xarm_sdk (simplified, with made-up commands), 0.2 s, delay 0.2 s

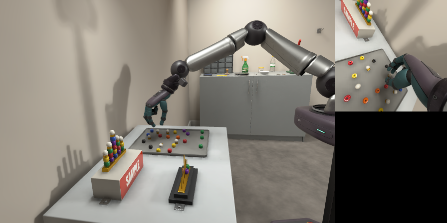R 705 -110 83, -1 0 -100, 96 27 0, 19, tips 15 30 124, 24 64 125, 6 64 125, -10 40 66, -21 39 60. Base. Camera 691 768 365, -3 -96 -26, -100 5 -5
arm.set_servo_cartesian([705.1, -109.7, 82.6, -179.7, -0.1, 105.6])
arm.set_gripper_position(172)
arm.move_thumb(15.1, 29.7, 124.4)
arm.move_index(23.8, 64.1, 124.8)
arm.move_middle(6.5, 64.1, 125.2)
arm.move_ring(-9.8, 40.2, 66.0)
arm.move_little(-21.1, 38.7, 59.8)
base.move(0.0, 0.0, 0.0)

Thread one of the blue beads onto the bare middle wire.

arm.set_servo_cartesian([728.5, -201.1, 62.8, -180.2, 0.0, 110.5])
arm.set_gripper_position(170)
arm.move_thumb(15.5, 29.1, 124.5)
arm.move_index(23.8, 64.0, 124.8)
arm.move_middle(6.5, 64.3, 124.9)
arm.move_ring(-9.9, 40.6, 65.7)
arm.move_little(-21.2, 39.2, 59.5)
base.move(0.0, 0.1, 0.0)
